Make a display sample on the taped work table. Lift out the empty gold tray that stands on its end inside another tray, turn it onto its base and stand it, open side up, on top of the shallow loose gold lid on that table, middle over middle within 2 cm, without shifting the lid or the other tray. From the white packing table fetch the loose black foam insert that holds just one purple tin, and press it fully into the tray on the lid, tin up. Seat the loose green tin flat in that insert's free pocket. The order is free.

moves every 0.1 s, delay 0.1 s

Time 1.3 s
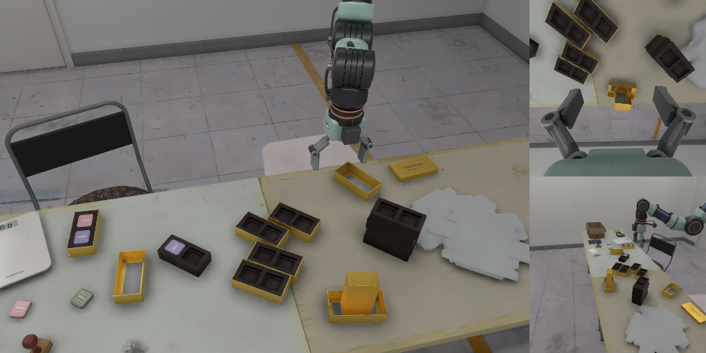C543 R540660431500600500598500521096e553624503

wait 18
R503502488493501500500
R506504475485503501500
R511505461477505500500
R516504450468506499500
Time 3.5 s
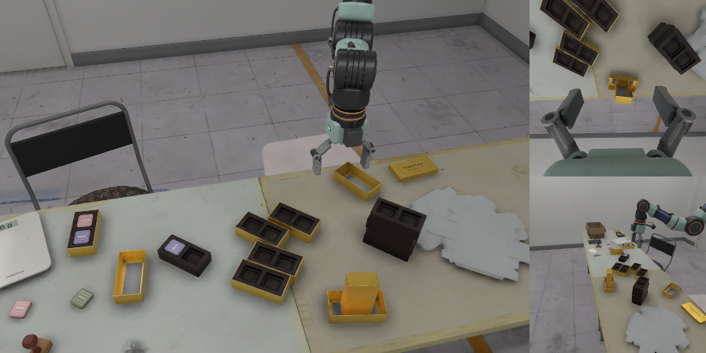C543 R541661426499599490598502519096e554625504

R519499447464507496500
R521494452464507494500
R517493464470506495500
R512494478478504495500
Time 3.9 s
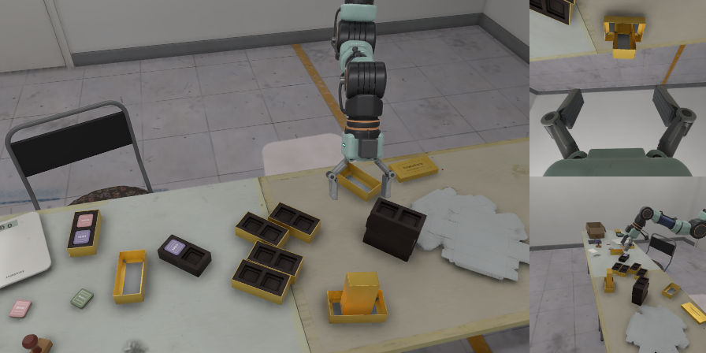C543 R549661404501584445600504507096e557628510

R506497489488502497500
hold
hold
hold
